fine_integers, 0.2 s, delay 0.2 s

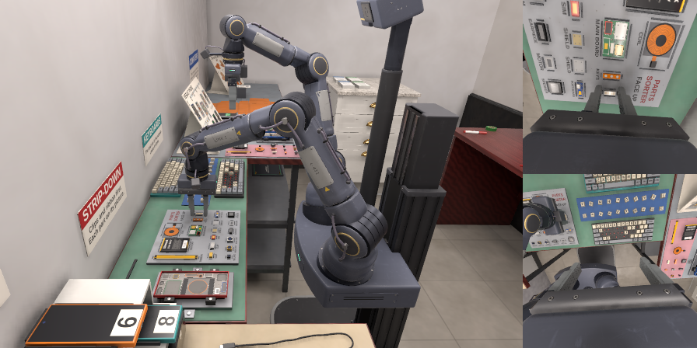R 395 -207 325, 0 0 -100, 0 -100 0, 110. L 495 -7 22, 0 1 -100, 100 -1 0, 30. Base. Camera 355 907 604, -5 -90 -44, -100 4 3
39493,-20697,32451,-31403,20,25,11000,49498,-700,2226,-22284,-22132,-99,2987,0,0,0

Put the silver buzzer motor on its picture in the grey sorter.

39503,-20689,32449,-31410,20,6,11000,49523,-605,2784,-22280,-22131,-95,2608,-10,6,1
